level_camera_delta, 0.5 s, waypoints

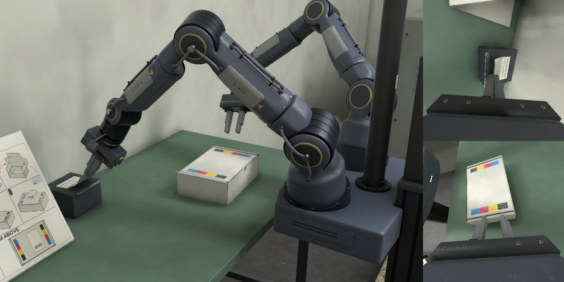R 76 568 1663, -19 75 -63, -86 17 48, 30. L -322 580 1333, -49 84 25, -75 -55 38, 0. Base. Camera 1483, 0 34 94, 100 -1 0

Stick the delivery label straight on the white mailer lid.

R500500500500500500500 L475432515
